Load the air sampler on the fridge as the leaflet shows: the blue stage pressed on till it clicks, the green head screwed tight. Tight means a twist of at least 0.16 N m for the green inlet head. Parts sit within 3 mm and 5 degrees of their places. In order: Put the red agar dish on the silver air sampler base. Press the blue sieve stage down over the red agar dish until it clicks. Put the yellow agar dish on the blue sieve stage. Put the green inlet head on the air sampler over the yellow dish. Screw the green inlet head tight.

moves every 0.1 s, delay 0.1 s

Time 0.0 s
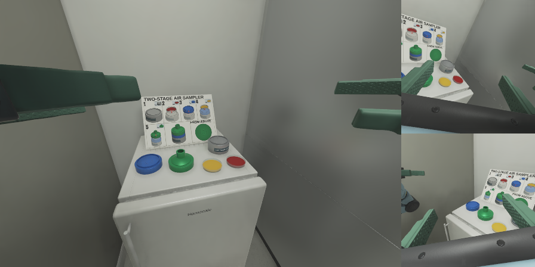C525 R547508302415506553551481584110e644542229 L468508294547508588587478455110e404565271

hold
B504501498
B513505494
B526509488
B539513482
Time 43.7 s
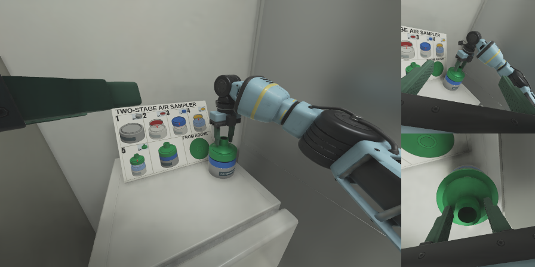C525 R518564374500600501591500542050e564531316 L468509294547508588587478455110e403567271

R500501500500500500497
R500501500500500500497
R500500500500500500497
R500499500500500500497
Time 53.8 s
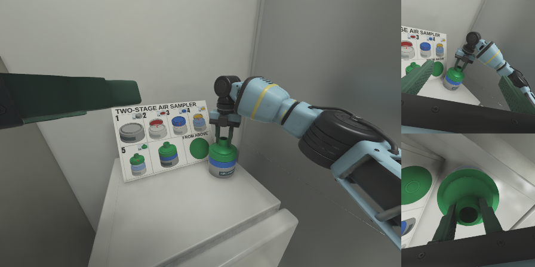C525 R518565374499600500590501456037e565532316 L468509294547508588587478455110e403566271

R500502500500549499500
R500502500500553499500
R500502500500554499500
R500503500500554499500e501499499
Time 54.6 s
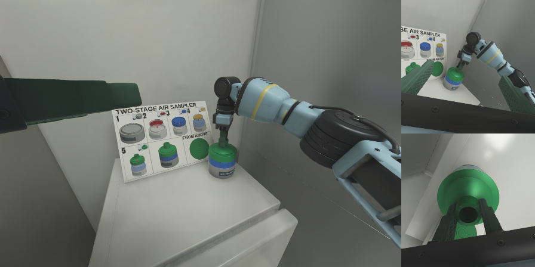C525 R518566374499600500466500406037e565531316 L468509294547508588587478455110e403567271

R500503501500554500500
R500503501500555500500
R500503501500552500500e501500500
R500502501500543500500
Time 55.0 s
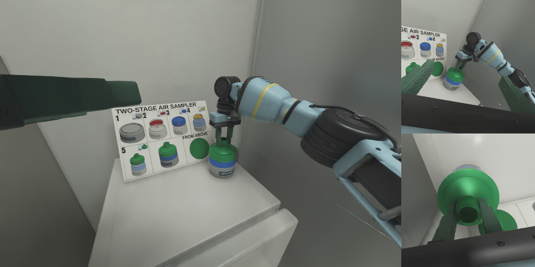C525 R518565374499600500405499470037e565531315 L468509294547508588587478455110e403567271

R500502502500534500500
R500502502500530500500
R500502502500529500500
R501502501500524500500e501497500
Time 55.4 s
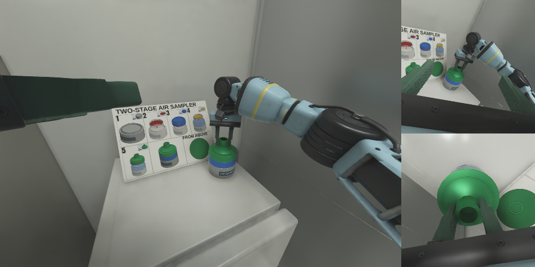C525 R518565374499600500402499522037e565531316 L468509294547508588587478455110e403567271

R501502501500518499500
R501502501500516499500
R501502502500516499500
R501502501500516499500
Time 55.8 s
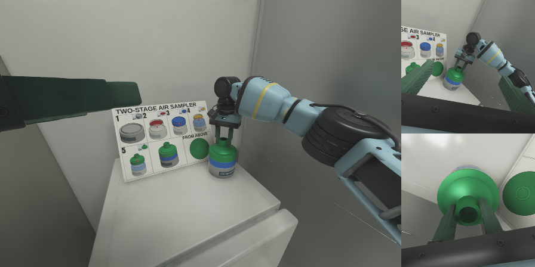C525 R518565374499600500413499549037e565530315 L468509294547508588587478455110e403567271

R501502501500516499500
R501502501500516499500
R501502501500515499500
R501502501500515499500
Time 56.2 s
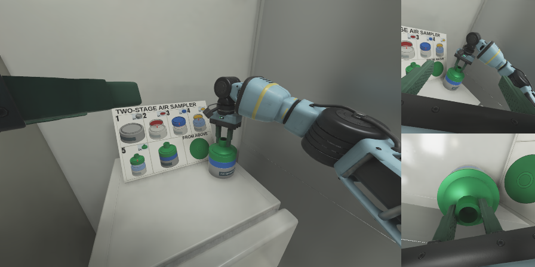C525 R518566374499600500427499568037e565530315 L468509294547508588587478455110e403567271

R501502501500516499500
R501502501500516499500
R501502501500516499500
R501502501500512499500e500498499
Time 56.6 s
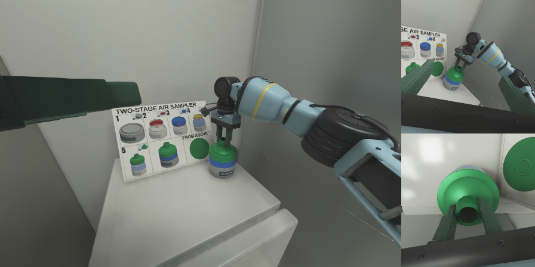C525 R518566374499600500444499583037e565530315 L468509294547508588587478455110e403567271

R501502501500508499500
R500500500500497500500
hold
hold
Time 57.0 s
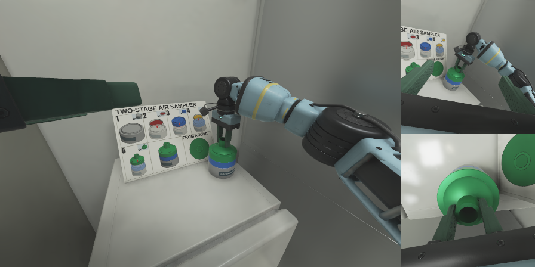C525 R518566374499600500449499586037e565530315 L468509294547508588587478455110e403567271

hold
hold
R500500500500499500523
hold
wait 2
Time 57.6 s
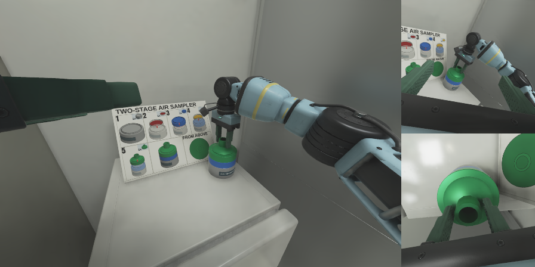C525 R518566374499600501448499585057e565530315 L468509294547508588587478455110e403567271

hold
hold
R500490500500500500520
R500478500
R500469498502500501500
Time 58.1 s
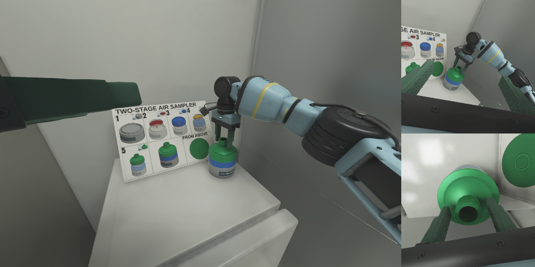C525 R518564374499600500448499585067e565529315 L468509294547508588587478455110e403567271

R501466495505500502500
R504467491510500503500
R504469488514500504500
R504473488514501504500
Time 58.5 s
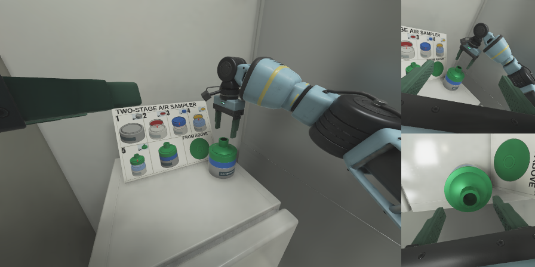C525 R519550372496600509448491585080e569523313 L468509294547508588587477455110e403567271

R503478489512501504500
R502485492508500503500
R501490496505500502500
R500495498
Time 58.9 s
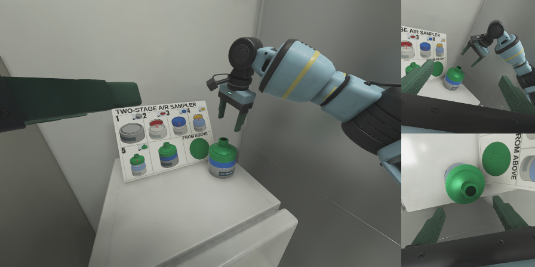C525 R520540367491596526450473582080e581520310 L468509294548508588586478455110e403567271

hold
hold
hold
hold
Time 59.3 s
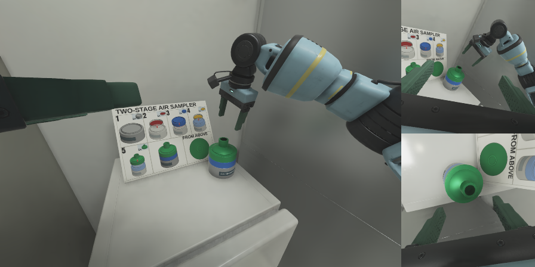C525 R520539366490595528450470581080e582520309 L468509294547508588587478455110e403567271

hold
hold
hold
hold
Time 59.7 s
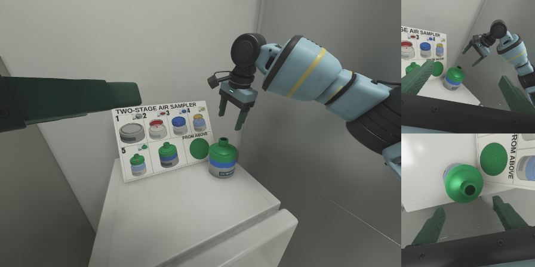C525 R520539366490595528450471581080e582520309 L468509294547508588587478455110e403567271

hold
hold
hold
hold
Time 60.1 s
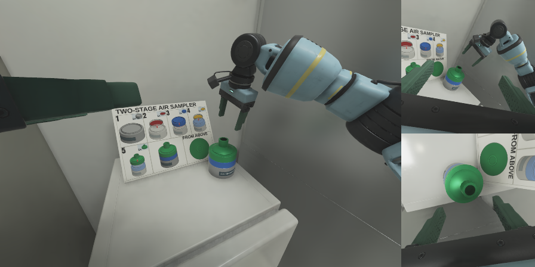C525 R520539366490595528450471581080e582520309 L468509294547508588587478455110e403567271

done
